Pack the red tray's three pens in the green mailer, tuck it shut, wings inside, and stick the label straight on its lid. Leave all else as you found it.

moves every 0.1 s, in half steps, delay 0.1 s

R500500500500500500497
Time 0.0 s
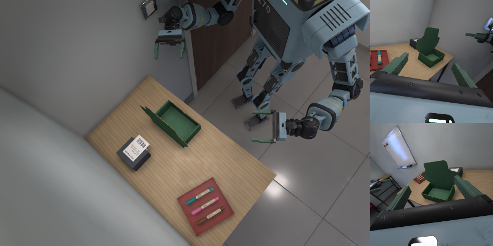C569 R458741413490513401401512511110e524768500 L547755334401509510510496599110e656766381

R505508503 L497496501503500502500
R512520508502502501489 L491488499508498506496
R522544517502504501500 L483476496517496514500
R535568526503506502485 L473460494530494523494
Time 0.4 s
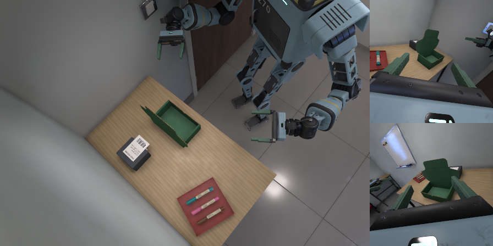C569 R461745415489514402401511513096e529771502 L545753334400503509509490599106e654768381

R546590536506510502500 L461444490544490532500
R551598542509512501478 L452428489555488540492
R553604546512512501500 L445418485565492547500
R550604548512512501477 L442414482571496548491
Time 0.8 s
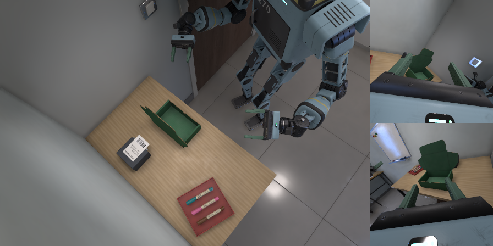C569 R470763423482519404403509520061e543776509 L536740332403478500509460591092e645772384

R546608553516512498500 L434416484577502547500
R546606557520514499500 L427420489579510544487
R546606560523514499500 L415430500577518536500
R546604560524510497500 L403442514571524527487
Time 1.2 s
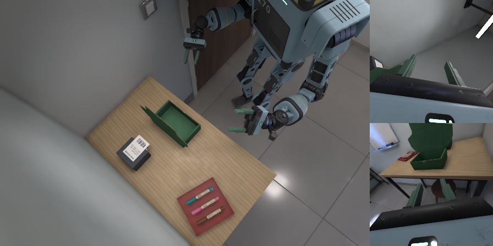C569 R482789437471533410406506532044e566779521 L519720329416450481537420548070e621777384

R544604559525508495500 L397458531559526513500
R546602557524508497500 L396478550543526498500
R548596554521506497500 L401502568523526484487
R545588548519504496500 L410528579500524471500
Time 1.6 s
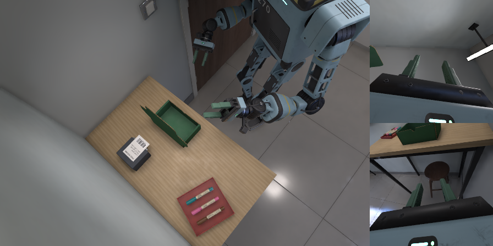C569 R492811449467549419408502538044e579776528 L496714340413454482545411510044e615768360

R538576540515502496500 L426554580477522463500
R530558530511502498500 L449576574454520457500
R521540522508502498500 L474592560435520456500
R514524512 L502594536420520461500
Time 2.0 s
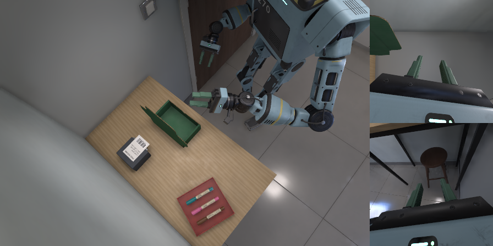C569 R499824456467556424408500540044e584775530 L484725355403475502524407526044e612753341

R507514507503500499500 L524592518414524466500
L540586505413530472500
L550576498415536476500
L559568494418540478500
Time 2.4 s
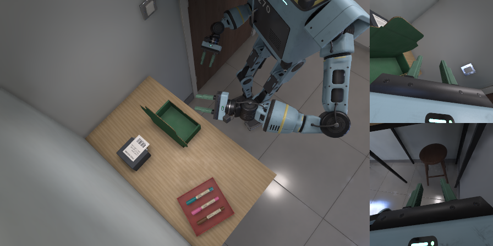C569 R500826457467557425408500540044e585774531 L490745359405511528517441579044e616726323

L562558491424544480500
L561550493431544480500
L555538494442542482500
L545528494454536486500
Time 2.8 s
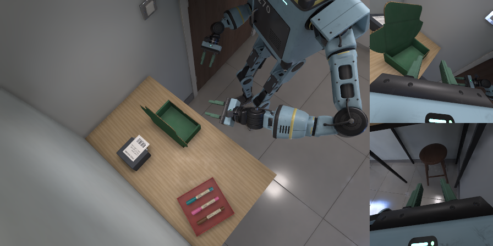C569 R500826457467557425408500540044e585774531 L503756358419541543539483590044e620711319

L535522495465528488500
L526514498475520490500
L518508498483516493500
L511506498491510496500
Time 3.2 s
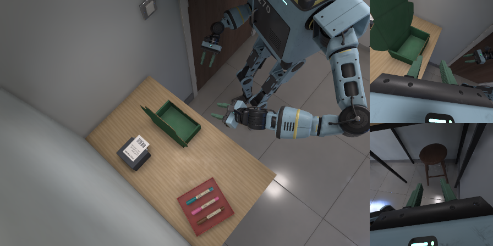C569 R500826457467557425408500540044e585774531 L509759357429555545552498585044e621708319

L504502498496504499500
hold
hold
B501501503
B507506513
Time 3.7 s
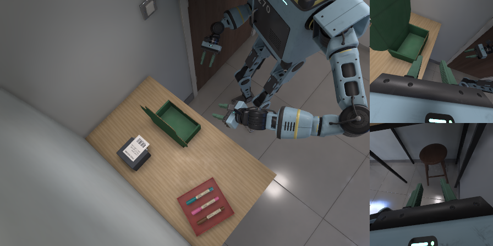C569 R500826457467557425408500540044e585774531 L510760357431557545555500584044e621708319

B516514528
B525522545
B532528557
B536531565
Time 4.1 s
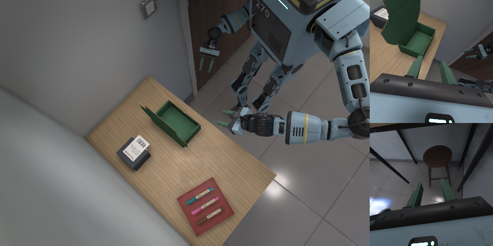C569 R497826443473557422405500533044e576774523 L515760344428557539548500588044e629708314

B537532567
B535532564
L501500501 B531528557
B525522546
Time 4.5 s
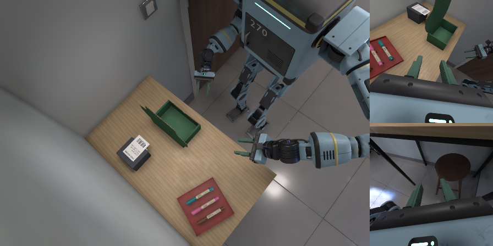C569 R495826400491558419401500511044e553774494 L533760307421557523528500596044e653708303

B517515531
B508507515
L500498507499500498500
hold
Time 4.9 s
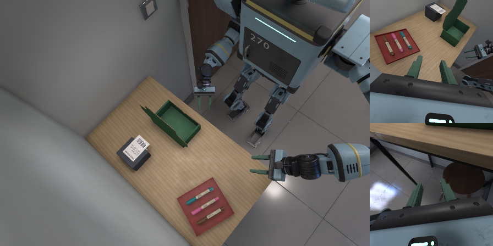C569 R497826385497558418400500503044e548774486 L543760295419557516520500598044e660708302

hold
L501500497
hold
hold
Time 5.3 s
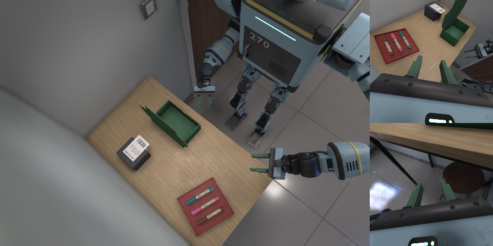C569 R496826386497557418400500503044e548774486 L543760296420558516520500598044e660708302

hold
hold
hold
R499498498 L500498500
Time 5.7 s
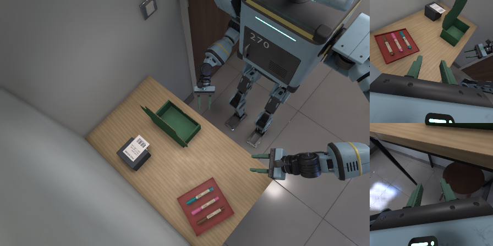C569 R496826386497557418400500503044e548774486 L543760296420558516520500598044e660708302

L500496500
R499498498e501506502 Le502504496
R500498500e503510501 L500498500e505510494
Re504514502 L500500500e506516491
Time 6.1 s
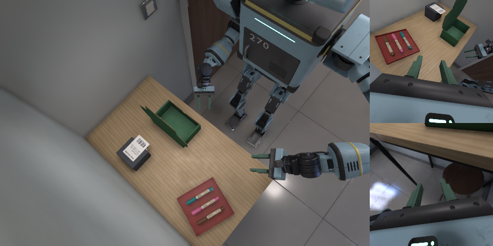C569 R497826386498558418400500503044e548775486 L543760296420558516520500598044e660708302

Re503518501 Le507514493
Re504522502 L498496501e507520493
R499496498498500501500e504526502 Le507526493
Re506530501 Le508530494
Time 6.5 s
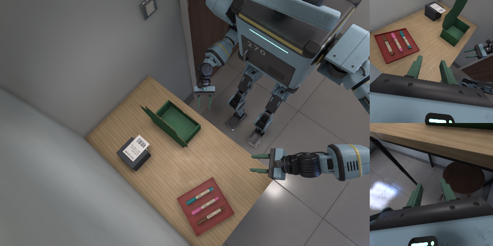C569 R496826386497558418400500503044e549780487 L543760296420558516520500598044e662713299

Re506532501 Le507532496
Re506534501 Le507532496
Re504536502 Le505534497
R500500500e503538501 Le503536498
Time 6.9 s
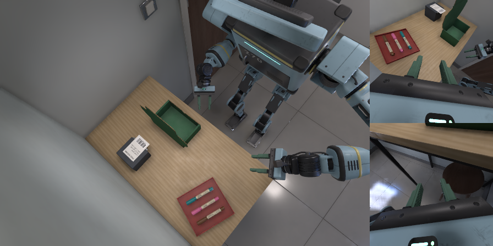C569 R496826386497557418400500503044e551787487 L543760296420558516520500598044e663721298

Re503536501 L499500498e503534498
Re502534499 Le501534497
R502500499e502530499 L498500501e501530497
Re501526497 Le501526497
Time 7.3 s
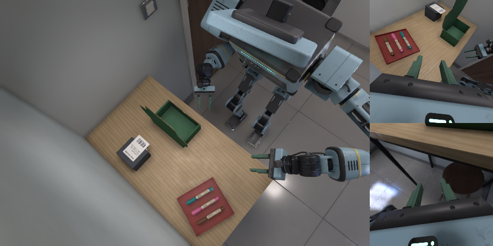C569 R496826386497557418400500503044e551793487 L543760296420558516520500598044e663726298

Re501522497 L500502500e499520498
R500502500e499518498 Le499516498
Re499512498
hold
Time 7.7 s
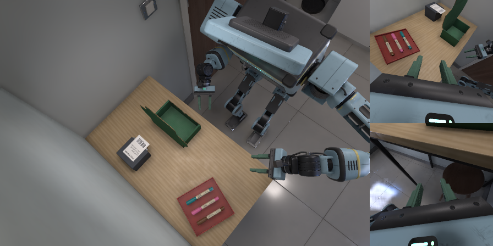C569 R496826386497557418400500503044e551799487 L543760296420558516520500598044e663731297

hold
hold
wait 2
L499502498
L493506490506498501500
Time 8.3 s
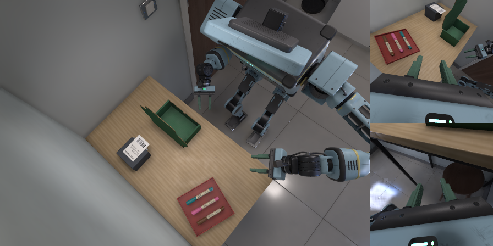C569 R496826386497557418400500503044e551799487 L543760296420558516520500598044e663732297

L485512478512496504497
L473524460519490507500
L458534442526482506497
L444542429531474503500
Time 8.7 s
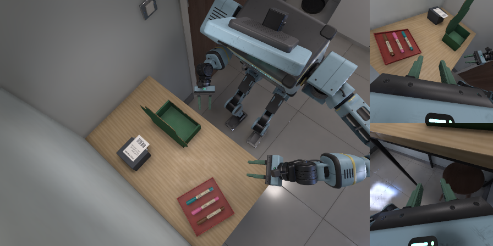C569 R497826386497557418400500503044e551799487 L538763290417553518515490598038e661733296

L436548423528468498500
L430554422519462492500
L429560425509458484500e420508467
L433558427495458479500e414494469
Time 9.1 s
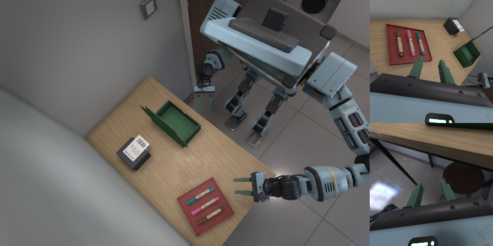C569 R497826386497557418400500503044e551799487 L522776271417555504486472595038e643740287

L439556428484462477497e413496475
L447550429478466479500e416508482
L455546434475470481497e423516490
L468538446478478486500e438514494
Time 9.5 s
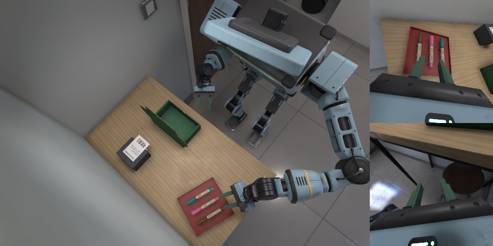C569 R496826386497557418400500504044e551799487 L510787257428566476459488591035e625741283

L477528460483486490500
L486516473488490493500
L492508484492494496500
L497504492
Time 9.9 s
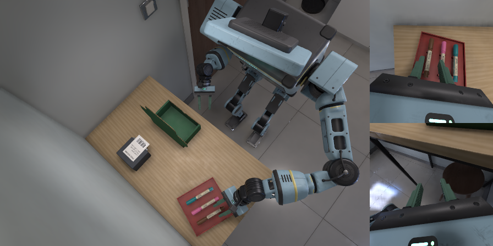C569 R497826386497557418400500503044e551799487 L506792250434567465452499588035e617743283

hold
hold
L492516496
L484532491
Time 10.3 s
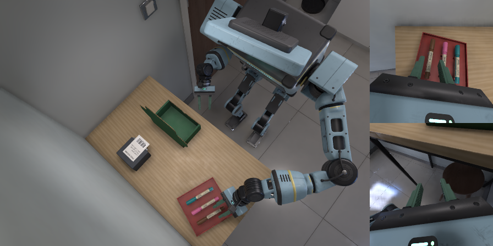C569 R497826386497557418400500503044e551799487 L505793250435567464452499588035e616744283

L478546489
L475550485
L478546486
L483534490
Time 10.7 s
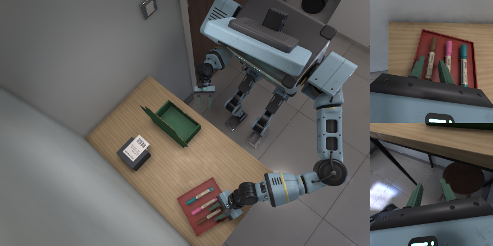C569 R496826386497557418400500503044e551799487 L500803247435567465452499588035e609749284

L491518494
hold
hold
L499500503500500500477
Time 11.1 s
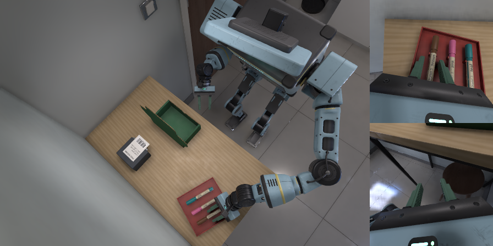C569 R497826386497557418400500503044e551799487 L499806246435567465452499588035e608750285

hold
L500500500
hold
hold
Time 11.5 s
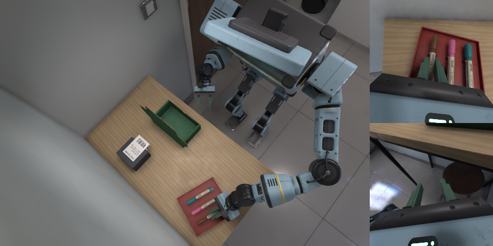C569 R497826386497557418400500503044e551799487 L499806246435567465452499588014e608750285

hold
L500484500500500500497e501486497
L498466501e504478495
L496442512499506498500e509468492
L494426531501514497500e513460491
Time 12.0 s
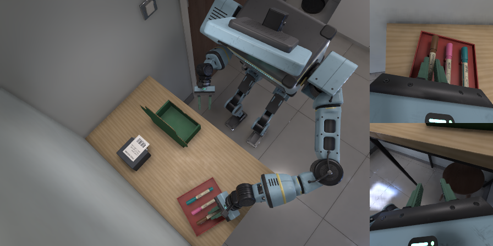C569 R497826386497557418400500503044e551799487 L499799247434567465453500588014e609746284

L490412557501524497500e516454492
L489412580502532496500e517454493
L492418595501536494500e515456494
L492422602499536496500
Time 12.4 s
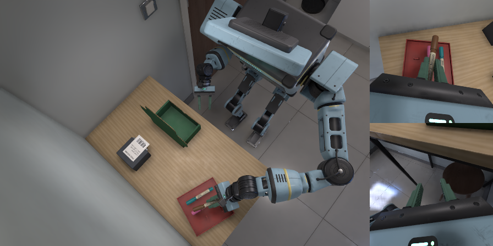C569 R497826386497557418400500503044e551799487 L497780263430569480473501596014e612736282

L494430608498536494500
L494436613498536494500
L492442617497536495500
L489448619494536495500
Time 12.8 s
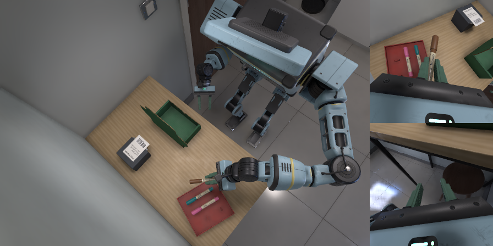C569 R497826386497557418400500503044e551799487 L496767284430571495496503600014e612731282

L486456618493536493500e463468503
L481466622493536493500e453468505
L475478623491534494500e441472509
L469488622489534495500
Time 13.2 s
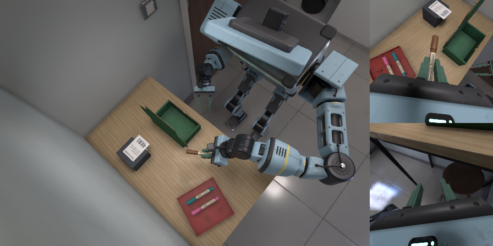C569 R497826386497557418400500503044e551799487 L492758314435575510526510596014e601723283

L458500616488534493500
L447512611487532492500
L435528597487528492500
L426542587487526492500e392502551
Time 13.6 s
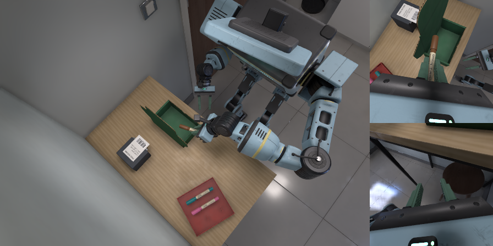C569 R497826386497557418400500503044e551799487 L481761338443580517549517586014e580721290

L417554571488522493500e395512559
L413560557488518493500e404518565
L418564539489514495500
R500500500 L425558524491510497500
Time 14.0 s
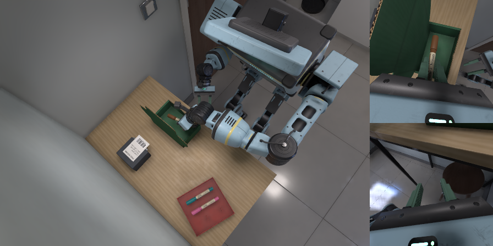C569 R496826386497557418400500503044e551798486 L463773351450585518562521576014e558725304

L450558512493506497500
L472546505
L489532498498500501500
L498518497
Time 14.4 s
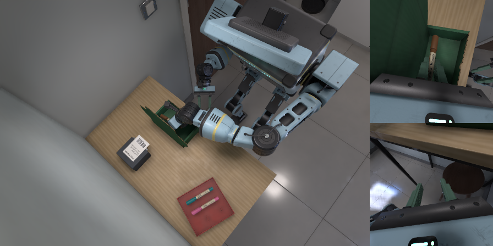C569 R497826386497557418400500503044e551798487 L456783353452586517564522573014e552731311

L501508497
hold
hold
hold
L496514501
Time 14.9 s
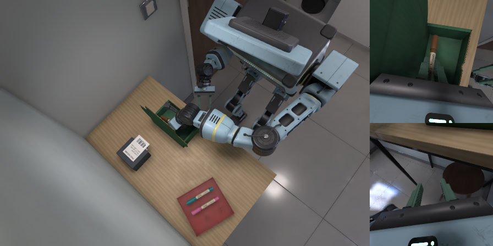C569 R497826386497557418400500503044e551798487 L456784353451586517564522573014e552731311

L494530502
L495554503
L498570504
L501568502
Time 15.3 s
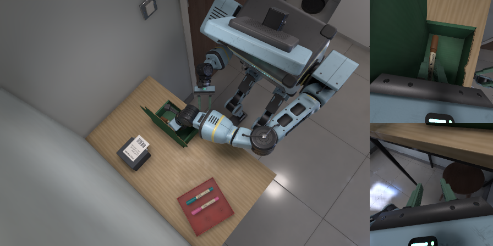C569 R497826386497557418400500503044e551798487 L455791353451586517564522573014e551735312

L504556499
L506542498
L505532497500500500507
L503518498
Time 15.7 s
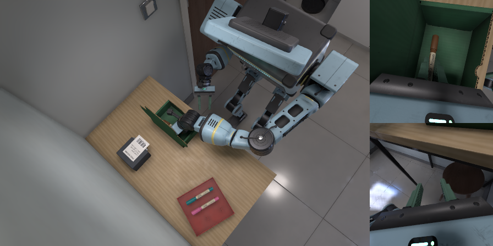C569 R497826386497557418400500503044e551798487 L455803354451586517564522573013e551742313

hold
hold
hold
hold
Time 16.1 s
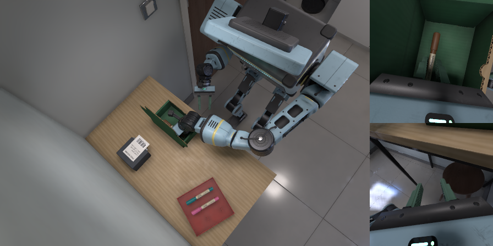C569 R497826386497557418400500503044e551798487 L456806353451586517564522573021e552743313

hold
L500484500
L500464500
L499438498
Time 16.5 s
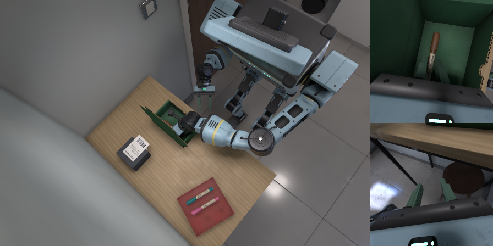C569 R496826386497557418400500503044e551798487 L456803353451586517564522573021e552741312

L504416495501498497503
L526406482502480492500
L553410464503462486506e529426464
L577422446503454483500e545426455
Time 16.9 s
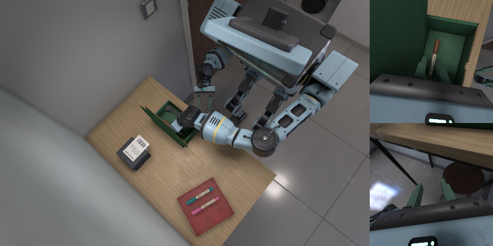C569 R496826386497557418400500503044e551799487 L460785350453588512557519580029e555728307

L590442434502452482506
L590472419500458486500
L585506408500464493500
L570528397501468502500
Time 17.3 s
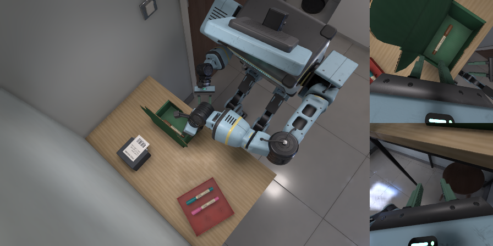C569 R497826386497557418400500503044e551799487 L476775338460592501533514593036e565720299

L557540391500472510500
L545542388498474516500e589524457
L538538385499472520500
L534532383501470523500
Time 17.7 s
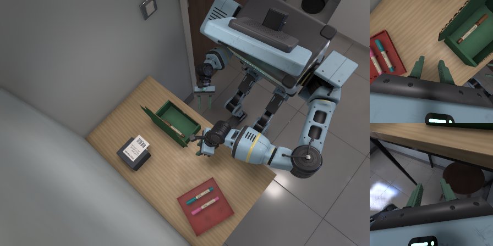C569 R497826386497557418400500503044e551799487 L489783311453588490508515598036e588726286

L530530380502468525500
L528526377504466527500
L528522377505466528500e571534491
L523516385506468527500e557526495
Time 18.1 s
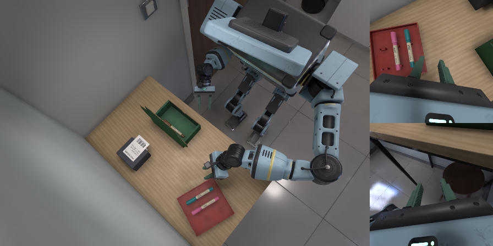C569 R496826386497557418400500503044e551799487 L496789285441578479481512597036e605734283

L521512396507470524500e545526499
L517510418505476518500e532522500
L513506441503482515500e520516501
L505502465502488511500
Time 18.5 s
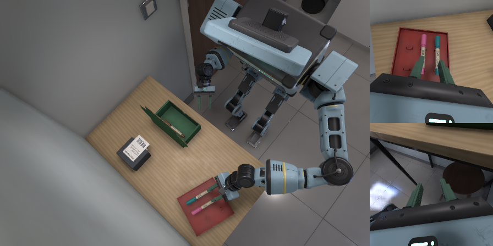C569 R497826386497557418400500503044e551799487 L500792264434569470461502592036e613739282

L504502481502492506500
L500500490
hold
hold
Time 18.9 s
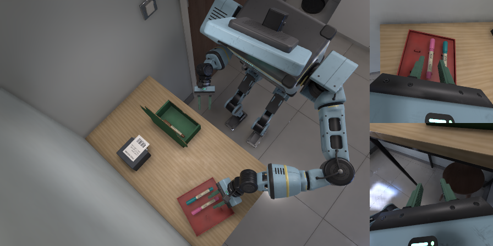C569 R497826386497557418400500503044e551799487 L501792260433567468456499590036e613740282

hold
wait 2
L494508499
L489520498500496500500
L481534496500494500500
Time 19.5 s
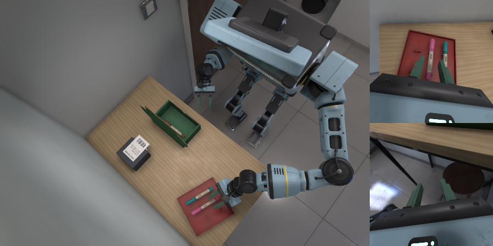C569 R497826386497557418400500503044e551799487 L500793260433567467456500590036e613740283

L476542492500494500500
L476542492500496500500
L479536490
L484530491500498500500
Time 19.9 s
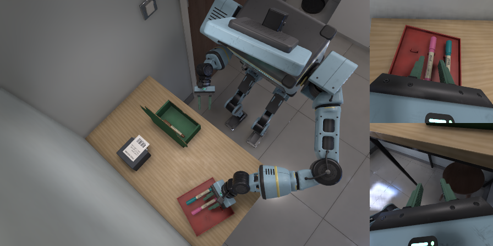C569 R496826386497557418400500503044e551799487 L494803258434567465453499588036e605746284

L488522493
L493512497
hold
hold
